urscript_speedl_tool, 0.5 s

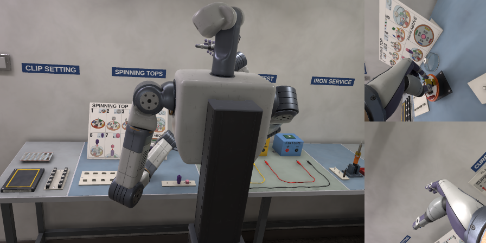R 108 164 1480, -92 -12 39, 40 -8 91, 96, tips 15 -12 123, 21 106 124, 4 106 125, -13 107 122, -28 104 102. L -112 719 1306, -46 89 -3, 19 6 -98, 6, tips 15 -31 125, 15 -61 126, 7 -44 72, -10 -41 64, -21 -39 58. Base. Camera 1594, 3 35 94, 100 -8 0

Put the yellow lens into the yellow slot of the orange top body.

speedl(in_tool([0.000, 0.000, 0.000, 0.00, 0.00, 0.00]), a=5) # right
rq_move(0) # right
set_thumb([0.000, 0.000, 0.000]) # right
set_index([0.000, 0.000, 0.000]) # right
set_middle([0.000, 0.000, 0.000]) # right
set_ring([0.000, 0.000, 0.000]) # right
set_little([0.000, 0.000, 0.000]) # right
speedl(in_tool([0.005, 0.000, 0.010, 0.01, 0.00, 0.02]), a=5) # left
rq_move(255) # left
set_thumb([0.000, 0.000, 0.000]) # left
set_index([0.000, 0.000, 0.000]) # left
set_middle([0.000, 0.000, 0.000]) # left
set_ring([0.000, 0.000, 0.000]) # left
set_little([0.000, 0.000, 0.000]) # left
set_base([0.000, 0.000, 0.000])
